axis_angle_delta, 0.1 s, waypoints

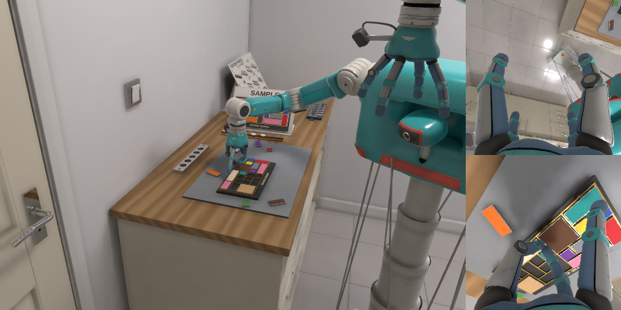R 241 -594 56, 0 -1 -100, -48 88 0, 0, tips 0 -7 123, 87 0 116, 0 5 123, -86 0 116. L 481 58 501, 0 0 -100, 0 -100 0, 126, tips 0 73 123, 73 0 123, 0 -73 123, -73 0 123. Base. Camera 1136 318 695, -62 -65 -43, -73 69 2

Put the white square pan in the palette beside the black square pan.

right position: -2.0 -2.1 0.3; rotation: 0.05 0.02 1.00 0.8; gripper: 3.2; thumb: 0.0 -1.7 0.0; index: 0.5 0.0 -0.4; middle: 0.0 1.8 0.0; ring: -1.0 0.0 -0.8
left position: 0.0 0.0 0.0
base: -0.1 0.0 -0.1
